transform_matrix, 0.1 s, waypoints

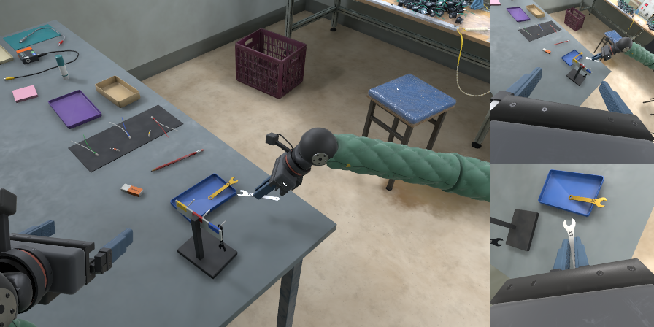R 932 21 68, 39 50 -78, 66 -74 -14, 10. L 780 446 383, 59 -61 -53, -70 -71 4, 110. Camera 361 462 851, 60 -41 -69, -57 -82 0
right matrix: 0.643 0.658 0.391 0.932 0.456 -0.740 0.495 0.021 0.615 -0.140 -0.776 0.068; gripper: 0.010
left matrix: 0.407 -0.700 0.587 0.780 -0.346 -0.713 -0.610 0.446 0.845 0.044 -0.532 0.383; gripper: 0.110

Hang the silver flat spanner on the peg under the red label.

right matrix: 0.920 0.295 0.258 0.928 0.103 -0.817 0.567 0.043 0.378 -0.495 -0.782 0.085; gripper: 0.006
left matrix: 0.406 -0.700 0.588 0.780 -0.347 -0.713 -0.610 0.447 0.846 0.044 -0.532 0.382
